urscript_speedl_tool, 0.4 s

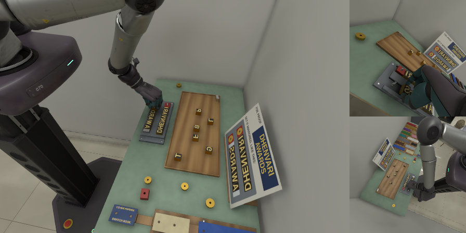R -86 563 584, 1 100 -3, 99 -2 -16, 11, tips 15 28 124, 15 64 125, 7 45 65, -10 42 58, -21 41 52. Base. Camera 610, 1 73 68, 100 -1 0

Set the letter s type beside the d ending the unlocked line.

speedl(in_tool([-0.002, -0.001, 0.014, -0.01, -0.01, 0.00]), a=5)
rq_move(255)
set_thumb([0.000, 0.000, 0.000])
set_index([0.000, 0.000, 0.000])
set_middle([0.000, 0.000, 0.000])
set_ring([0.000, 0.000, 0.000])
set_little([0.000, 0.000, 0.000])
set_base([0.000, 0.000, 0.000])
